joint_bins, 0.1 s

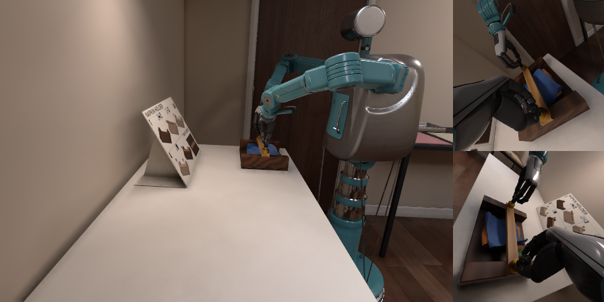R joints 108 44 -123 117 67 -31 32, 448 -118 125, 0 -1 -100, 61 79 -1, 19, tips 14 30 124, 24 64 125, 6 65 125. L joints 102 44 -115 104 114 -37 -39, 448 120 125, 0 0 -100, -13 99 0, 18, tips 15 -30 124, 25 -64 125, 6 -64 124. Torso joints 345. Base. Camera 602 1276 436, 1 -95 -30, -100 -2 4

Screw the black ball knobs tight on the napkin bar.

120 127 137 134 109 106 164 10 128 131 126 127 126 128 128 127 127 121 123 138 115 139 107 97 8 128 128 128 128 128 128 128 128 128 128 128 128 128
